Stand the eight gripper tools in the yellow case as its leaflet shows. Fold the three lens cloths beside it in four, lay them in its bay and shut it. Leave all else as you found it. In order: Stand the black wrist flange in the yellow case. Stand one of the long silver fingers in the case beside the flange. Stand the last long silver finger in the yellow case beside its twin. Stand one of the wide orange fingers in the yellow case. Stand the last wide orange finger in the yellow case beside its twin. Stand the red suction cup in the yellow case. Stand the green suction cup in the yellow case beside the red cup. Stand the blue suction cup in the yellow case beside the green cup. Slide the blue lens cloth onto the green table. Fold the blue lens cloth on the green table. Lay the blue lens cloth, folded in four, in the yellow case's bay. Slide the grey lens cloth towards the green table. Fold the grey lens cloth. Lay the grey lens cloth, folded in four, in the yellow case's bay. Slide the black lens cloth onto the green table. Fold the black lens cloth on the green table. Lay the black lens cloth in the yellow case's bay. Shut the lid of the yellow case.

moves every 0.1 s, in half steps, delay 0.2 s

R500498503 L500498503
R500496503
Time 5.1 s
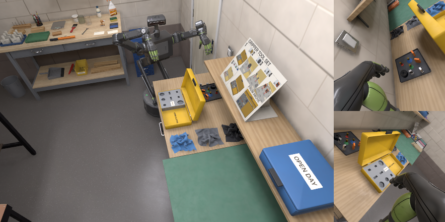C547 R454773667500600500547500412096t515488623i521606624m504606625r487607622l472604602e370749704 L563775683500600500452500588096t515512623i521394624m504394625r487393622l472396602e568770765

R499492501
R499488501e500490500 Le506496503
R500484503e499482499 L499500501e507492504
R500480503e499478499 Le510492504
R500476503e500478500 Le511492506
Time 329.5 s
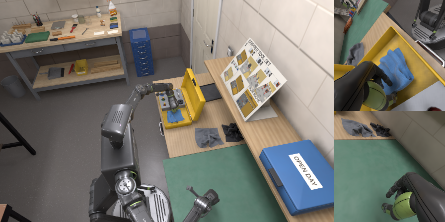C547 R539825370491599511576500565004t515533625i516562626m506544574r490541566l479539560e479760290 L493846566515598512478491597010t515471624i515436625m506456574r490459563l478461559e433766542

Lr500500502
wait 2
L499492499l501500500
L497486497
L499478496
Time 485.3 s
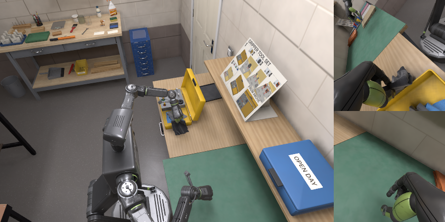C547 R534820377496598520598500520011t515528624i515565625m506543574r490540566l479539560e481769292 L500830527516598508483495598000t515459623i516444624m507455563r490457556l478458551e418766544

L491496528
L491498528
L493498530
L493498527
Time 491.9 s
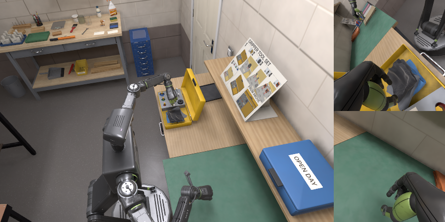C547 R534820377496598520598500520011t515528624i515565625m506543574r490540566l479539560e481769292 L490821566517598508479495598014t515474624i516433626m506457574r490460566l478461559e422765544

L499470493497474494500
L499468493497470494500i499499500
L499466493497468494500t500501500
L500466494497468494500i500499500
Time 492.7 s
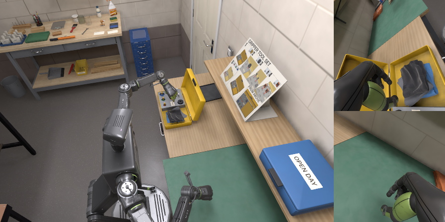C547 R534820377496598520598500519011t515528624i515565625m506543574r490540566l479539560e481769292 L491809565519597513440501580016t515475624i515432626m506457574r490460566l478461559e406764543

L507468496499468493500
L507468499500468494500t500501500i500499500
L510468502502468493500
L513468502502470493500t500501500i500499499
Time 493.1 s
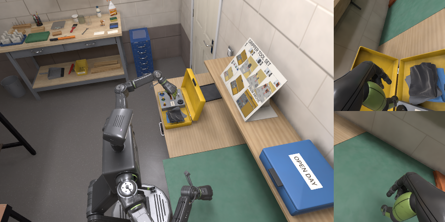C547 R534820377496598520598500519011t515528624i515565625m506543574r490540566l479539560e481769292 L492802565520597517422505563017t515476624i515430626m506457574r490460566l478461559e400764542

L513470502502470493500
L514470503500470494500t501501500i500499500e493506498
L516470504499468493500e497506500
L517468503502466493500t500501500i500499500e497502500
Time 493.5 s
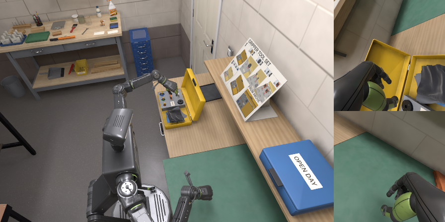C547 R534820377496598520598500519011t515528624i515565625m506543574r490540566l479539560e481769292 L496796566520596522410509543019t515477624i515429625m506457574r490460566l478461559e397765542

L517468503502468493500
L517472503502470493500t500501500
L517476503502470493500
L520474506502468493500t500501500i500499500
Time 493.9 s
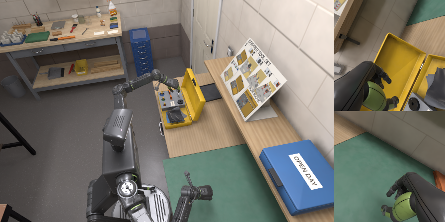C547 R534820377496598520598499519011t515528624i515565625m506543574r490540566l479539560e481769292 L499790568518595527403513520020t515478624i515429625m506457574r490460566l478461559e397765542

L524472507500468494500
L527472510501468496500
L535470513503468494500
L542470517504468496500e552486505
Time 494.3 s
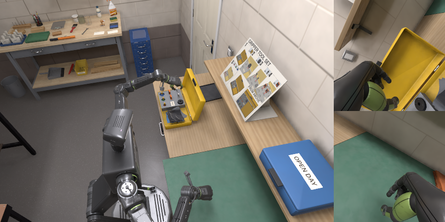C547 R534820377496598520598499519011t515528624i515565625m506543574r490540566l479539560e481769292 L505785570515594532402517497021t515478624i515428625m506457574r490460566l478461559e402764543

L549472519503468497500e562482504
L551476520503466497500e565480501
L551478520506466497500e567478497
L552478522506470497500e574482495
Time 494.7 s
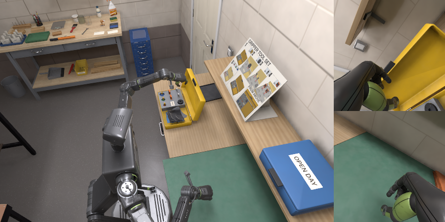C547 R534820377497598520598499519011t515528624i515565625m506543574r490540566l479539560e481769292 L515779575509593536406520473021t515478624i515428625m506457574r490460566l478461559e415761544

L556480523503472500500e581478488
L562490523499476504500e591476481
L561494522498482507500
L554500518497486508500
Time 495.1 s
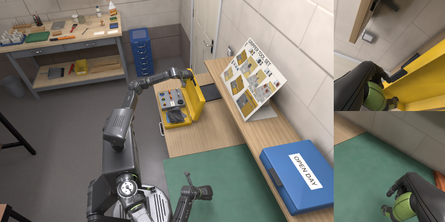C547 R534820377496598520598500519011t515528624i515565625m506543574r490540566l479539560e481769292 L527776581501592539414520454021t515478624i515428625m506457574r490460566l478461559e433756542

L541500513497490506500
L527500507499494504500
L511500503500498503500
hold
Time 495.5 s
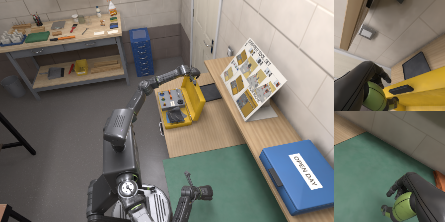C547 R535820377496598520598500519011t515528624i515565625m506543574r490540566l479539560e481769292 L537776584493593536417514446021t515478624i515428625m506457574r490460566l478461559e447753536

hold
hold
hold
L499500499
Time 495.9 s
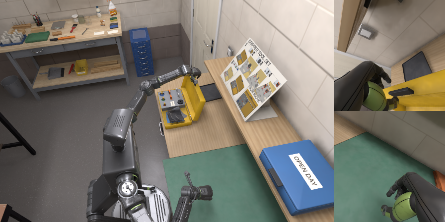C547 R534820377496598520598499519011t515528624i515565625m506543574r490540566l479539560e481769292 L537776584492593536417514446021t515478624i515428625m506457574r490460566l478461559e448753536

L497504497499500501500t500499500
L496506499t500495499i500504499
L497508500497500503500t500499500i500502500
L497512500499500504500t500497500i500503500
L497514497499500504500t500501501i500500501
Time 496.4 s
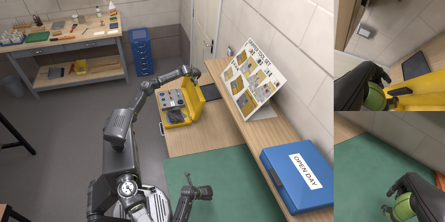C547 R534820377496598520598500519011t515528624i515565625m506543574r490540566l479539560e481769292 L537778584491593535417513446018t515476624i515430625m506457574r490460566l478461559e449753536

L499514496497500506500t500497500i500503500
L497514497497500506500t500501500i500499500
L499512499497500503500i499500500
L497510500497500503500t500501500
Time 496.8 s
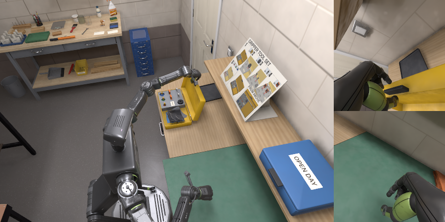C547 R534820377496598520598500519011t515528624i515565625m506543574r490540566l479539560e481769292 L537782584488593533416508446016t515475624i516431625m506457574r490460566l478461559e450754535

L497506497
L497504497499500501500i500501500
hold
hold
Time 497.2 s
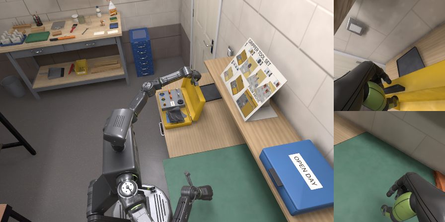C547 R534820377496598520598500520011t515528624i515565625m506543574r490540566l479539560e481769292 L537784584486594532416506446017t515476624i515430625m506457574r490460566l478461559e451755535

hold
Lt500498500i500503500
Lt501493499i501507499m500500499r500499499l501500499
Lt500498500i500503500m500500501r500499500l501500500
Lt500493498i501507498m500500499r500500499l500500499
Lt500501500i499500500m500499501r500500501l500500501
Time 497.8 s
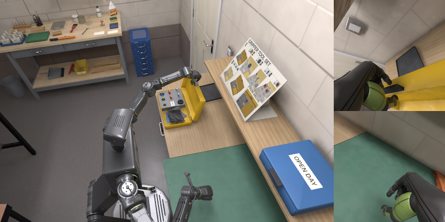C547 R534820377496598520598500519011t515528624i515565625m506543574r490540566l479539560e481769292 L537785584486594531416505446011t516472624i516435625m506457573r490460565l479461559e451755535

Lt500496499i500504499m500499499r500500499l500500499
Lt500502501i500499501m500500501r500500501l500500501
Lt500496499i501505499m500500499r500500499l500500499
Lt500501500i500499500m500500501r500500501l500500501
Lt500495499i500505499m500500499r500500499l501500499
Lt499502501i499497501m500500501r500500501l500500501
Lt500498500i500502500m500500499r500500499l500500499
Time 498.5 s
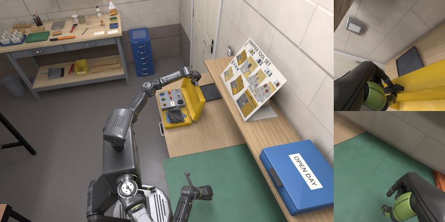C547 R534820377496598520598500519011t515528624i515565625m506543574r490540566l479539560e481769292 L537785584486594531416505446004t515467623i516440624m506456573r490460565l479461559e451755535

Lt500501501i500498501m500500501r500500501l500500501
Lt500497500i500503500l501500500
Lt500502501i500498501l500500501
Lt500501500i500499500
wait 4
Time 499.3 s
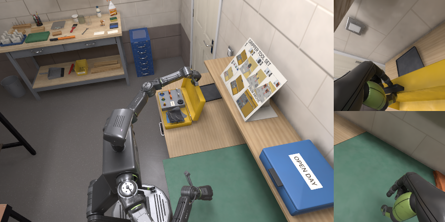C547 R534820377496598520598500519011t515528624i515565625m506543574r490540566l479539560e481769292 L537785584486594531416505446006t515468624i516439625m506456574r490460566l478461560e451755535

L493496498
L486494497500498497500t500500501
L479492495500498494500
L475490494502498493500i499500500
L468490493503496492500
L465490492502496490500
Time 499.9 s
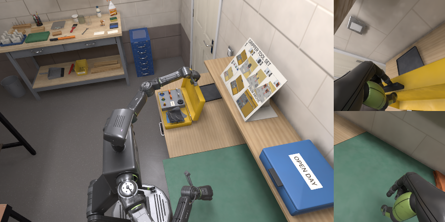C547 R535820377496598520598500519011t515528624i515565625m506543574r490540566l479539560e481769292 L534784583488594532417508445006t515468625i516438625m506456574r490460566l478461560e445755537

L462492492500496492500i500501500
L462494492500496492500
L462494492502496490500
L462496492502496490500
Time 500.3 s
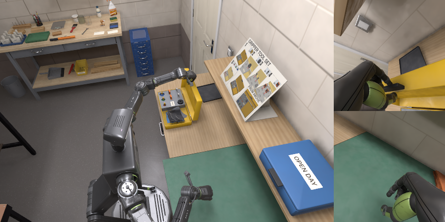C547 R534820377496598520598500519011t515528624i515565625m506543574r490540566l479539560e481769292 L527782582493594533419514443006t515468625i515438625m506456574r490460566l478461560e435757541

L461498491502496490500i500501500
L462498490500496492500
L463498491500496492500
L463500491502496490500
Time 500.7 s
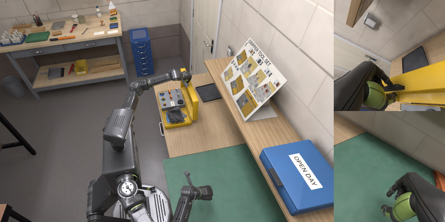C547 R534820377496598520598500519011t515528624i515565625m506543574r490540566l479539560e481769292 L519782581500594534422521440006t515468625i515438626m506456574r490460566l478461560e424760543

L462502492502496490500
L462502492502498490500
L463504491502498490500
L463506491502496490500
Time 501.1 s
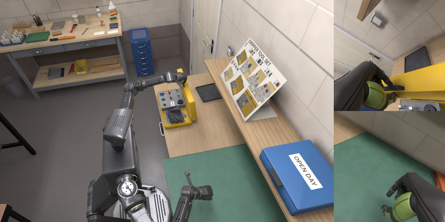C547 R534820377496598520598500519011t515528624i515565625m506543574r490540566l479539560e481769292 L512783579506594535426527439006t515468625i515438626m506456574r490460566l478461560e414762544

L463508491503496492500
L463508491503496492500
L463508491502498490500
L463510491502498490500
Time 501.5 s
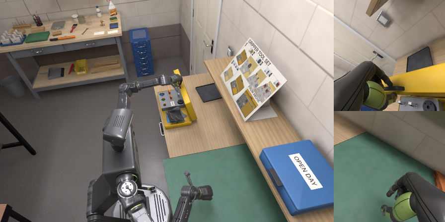C547 R534820377496598520598500519011t515528624i515565625m506543574r490540566l479539560e481769292 L504785578512592537430534437006t515468625i515438626m506456574r490460566l478461560e404764543

L463512491503496492500
L466512491503496492500
L468512493503498492500
Re499500499 L468514493503498492500e459512487
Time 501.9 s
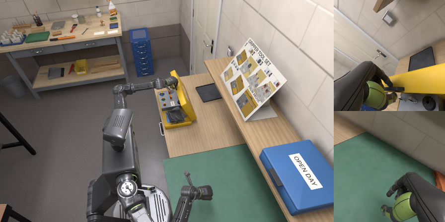C547 R534820377496598520598500520011t515528624i515565625m506543574r490540566l479539560e481769292 L497787576517590539434540436006t515468625i515439626m506456574r490460566l478461560e394765541

L468516493502498490500
L469516491502498490500
L472516494503498492500
L477512494503498494500
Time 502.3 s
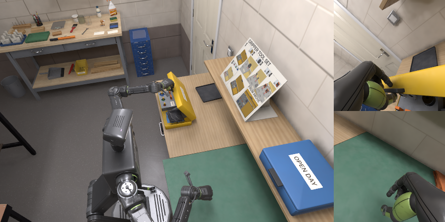C547 R534820377496598520598500519011t515528624i515565625m506543574r490540566l479539560e481769292 L490791575523588541438546436006t515468625i515439626m506456574r490460566l478461560e385767538

L483508494501498496500
L490506496501498496500
L494504497501500499500
hold
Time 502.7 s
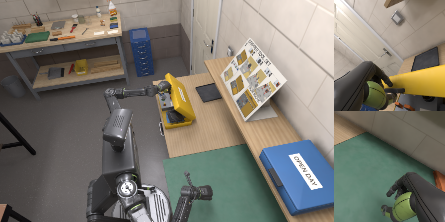C547 R534820377497598520598499519011t515528624i515565625m506543574r490540566l479539560e481769292 L485794574526586543441550436006t515468625i515439626m506456574r490460566l478461560e381768536

hold
Lt500500499
hold
L496500499
L492502497500500497500t500499500
L487508496501498496500
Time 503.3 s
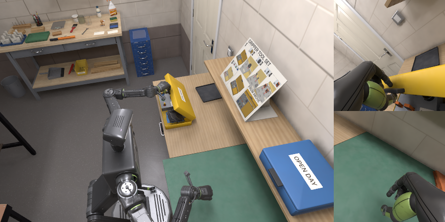C547 R534820377497598520598499519011t515528624i515565625m506543574r490540566l479539560e481769292 L485794574527586543441550436006t515469624i515439626m506456574r490460566l478461560e380768536

L484512496503498494500
L480516494504498493500
L477518494504498493500i500499500
L477520494503498492500e476512484
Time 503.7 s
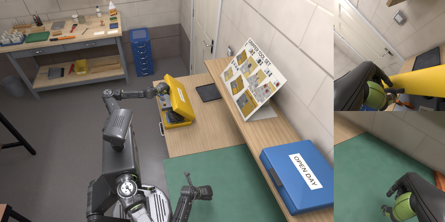C547 R534820377496598520598499519011t515528624i515565625m506543574r490540566l479539560e481769292 L482797573529585545444553436006t515468624i515439626m506456574r490460566l478461560e376768534

L479522493503498492500e476514484
L479522493504498493500e479516484
L479522493504500493500
L480524494504500493500
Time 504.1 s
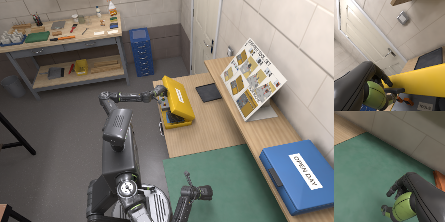C547 R534820377497598520598499519011t515528624i515565625m506543574r490540566l479539560e481769292 L477801572533581548448558437006t515468624i515438625m506456574r490460566l478461560e371771530

L482524496504498493500
L483524494503498492500
L483526494502498493500
L484526496503498494500
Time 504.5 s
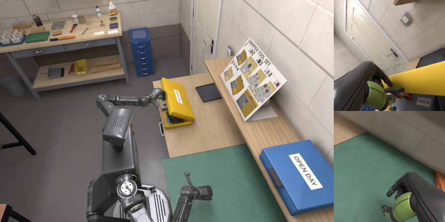C547 R534820377497598520598499519011t515528624i515565625m506543574r490540566l479539560e481769292 L473807572537578551452563439006t515469624i515438625m506456574r490460566l478461560e366775526

L486526497504500493500
L486528497504500493500t501498500
L486530497504498493500
L489528497504498493500
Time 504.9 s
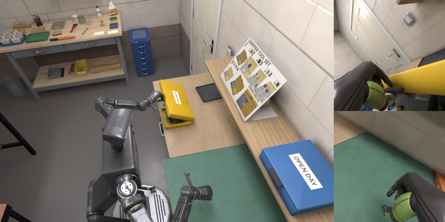C547 R534820377497598520598499520011t515528624i515565625m506543574r490540566l479539560e481769292 L469813571541574553456567440007t515469624i515438625m506456574r490460566l478461560e363779523

L490528496504498493500
L490530496506500494500
L492530497506500494500
L492530497503500494500
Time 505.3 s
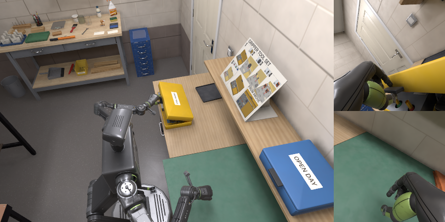C547 R534820377497598520598499520011t515528624i515565625m506543574r490540566l479539560e481769292 L466819570544570557461572442006t515468625i515438625m506456574r490460566l478461560e361786519

L494530497503500494500
L496528499503498494500
L499522499504500496500
L500516500503500497500e499530482
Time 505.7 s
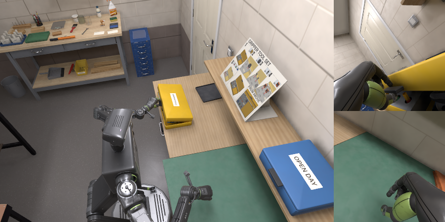C547 R534820377497598520598499520011t515528624i515565625m506543574r490540566l479539560e481769292 L464825570547565559465575445006t515469625i515438625m506456574r490460566l478461560e360793515

L501512499501500499500t500497499e498542469
Le499532476
hold
hold
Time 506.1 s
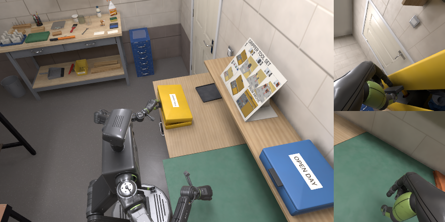C547 R534820377497598520598499520011t515528624i515565625m506543574r490540566l479539560e481769292 L463829570548563561467577446006t515468625i515438625m506456574r490460566l478461560e360800509

hold
L503502500499502499500
L503506500497504500500
L503512500496504499500
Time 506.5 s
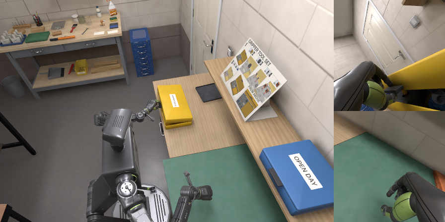C547 R534820377497598520598499519011t515528624i515565625m506543574r490540566l479539560e481769292 L463829570549563561467577446006t515468624i515438625m506456574r490460566l478461560e360800509

L504514501496504499500e500512492
L503516503494504497500e499514487
L501516501494506497500e499512487
L500516503496506499500e499510487
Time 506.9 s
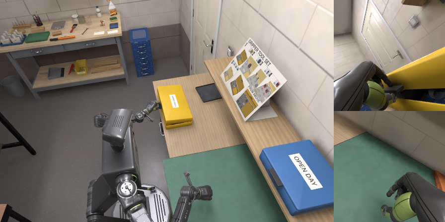C547 R534820377497598520598499519011t515528624i515565625m506543574r490540566l479539560e481769292 L463833569552564557467576444005t515468624i515439625m506456574r490460566l478461560e360803506

L501516501496506499500e500508492
L501514501496504499500e500508494
L501512501496504499500t499497500i499498501e500508494
L501506501e501506496
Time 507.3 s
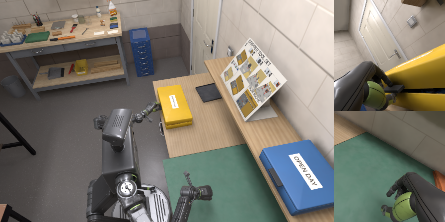C547 R534820377497598520598499519011t515528624i515565625m506543574r490540566l479539560e481769292 L463837569555565553466575443006t515469624i516439625m506456574r490460566l478461560e359805504

L501504501497502500500e501504496
L503504503497502500500t500496499i499497501e501502499
L503504503
Lt500498499
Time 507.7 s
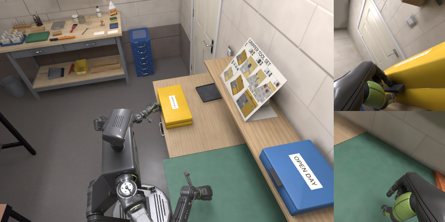C547 R534820377497598520598499519011t515528624i515565625m506543574r490540566l479539560e481769292 L462838569556565551466574442005t515468625i515439626m506456574r490460566l478461560e359807502

hold
hold
Rt500497500i500503500 L501500504497500500500t500501499i499495499
Rt500495500i500505500 L497500503t500504499i499493499e494482511
Ri500505500 L491498503499502501500t500506499i499493499e490472515
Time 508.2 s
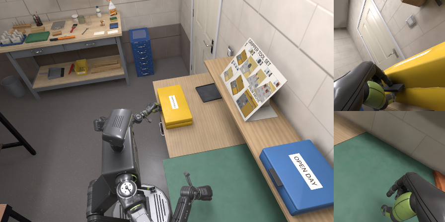C547 R534820377497598520598499519012t515528624i515565625m506543574r490540566l479539560e481769292 L462839569557565550466574442005t515467624i515437626m506456574r490460566l478461560e359807502

Rt500495500i500505500 L489494500497504503500t501507501i500492500e487470513
Ri500504500 L484488498497504503500i500498500e486468508
Rt500495500i500505500 L480486497497504503500t500505501i500498501e482462507
L480478497497506503500e480450511
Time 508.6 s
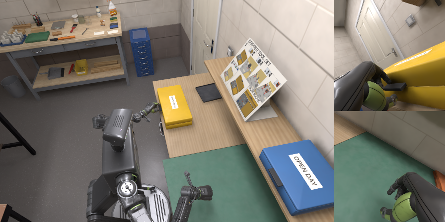C547 R534820377497598520598499519021t515522624i515572625m506543574r490540566l479539560e481769292 L460838569557567548464572441017t515475624i515429625m506456574r490460566l478461560e357800505

Rt500495500i500505500 L480474497497506503500t500503500i500499500e481442515
L487476498497502503500e487448515
Rt500495500i500504500 L494482500497500503500t500504500i500497500e494458517
Ri500503500 L496478499497502506500t500503500e498448521
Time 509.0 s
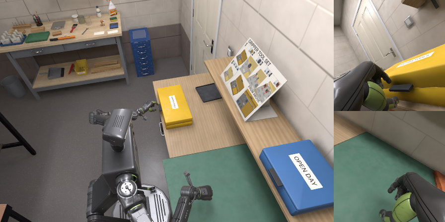C547 R534820377497598520598499519029t515517624i515578625m506543574r490540566l479539560e481769292 L456833568557570544460570441021t515478624i515428625m506457574r490460566l478461560e353789507

Rt500495500i500504500 L494472500496504507500t500505500i500495500e498434524
Ri500504500 L493462501496504507500t500504500e497428520
Rt501495500i500505500 L494458500497504508500t500505500i500496500e498436513
L496456499496504510500t500505500i500496500
